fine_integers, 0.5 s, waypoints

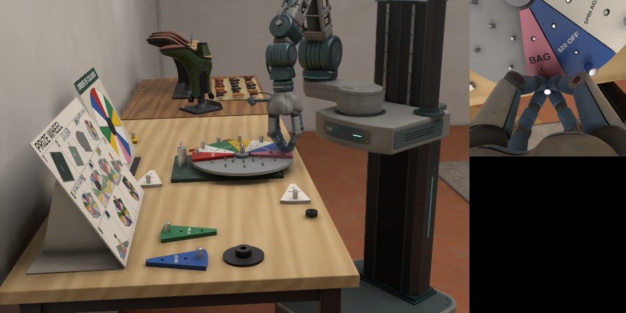R 313 -54 65, 0 8 -100, -100 8 0, 9, tips 0 -13 157, 13 0 158, 0 14 157, -15 0 158. Base. Camera 1421 1169 552, -57 -76 -30, -79 61 -3
31315,-5367,6501,-20901,22657,914,853,0,-1315,15697,1287,0,15760,0,1437,15744,-1470,0,15758,0,0,0

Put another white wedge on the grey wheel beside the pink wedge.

31328,-5376,6467,-20902,22662,911,2624,0,-2302,15709,2235,0,15758,0,2245,15738,-2282,0,15754,0,0,0
